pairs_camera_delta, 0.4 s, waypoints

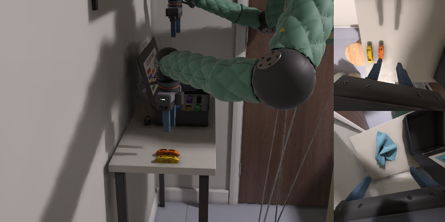R 43 -378 1946, 2 94 35, -21 35 -91, 110. L 8 46 1292, 1 94 35, 32 -34 88, 40. Base. Camera 593, -2 -93 -35

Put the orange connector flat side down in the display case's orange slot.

R: position x=+0 y=+0 z=-1 rotation rx=+0.0 ry=+0.0 rz=+0.0 | L: position x=-7 y=+14 z=-29 rotation rx=-0.1 ry=-8.0 rz=-3.2
